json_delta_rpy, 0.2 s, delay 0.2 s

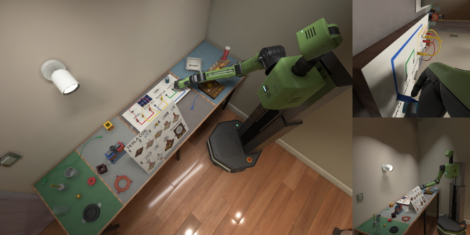R 535 -426 49, 49 -69 -53, 82 58 0, 4, tips 17 33 106, 18 61 107, 7 44 70, -10 40 62. Base. Camera 702 442 1238, -9 -43 -90, -98 18 1

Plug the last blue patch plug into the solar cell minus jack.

{"arm": {"position": {"x": -8.5, "y": 10.4, "z": 12.3}, "rotation": {"roll": 0.1, "pitch": 0.3, "yaw": 0.3}, "grip": 0.15, "index": {"index_x": 0.3, "index_y": -1.7, "index_z": -0.4}}}
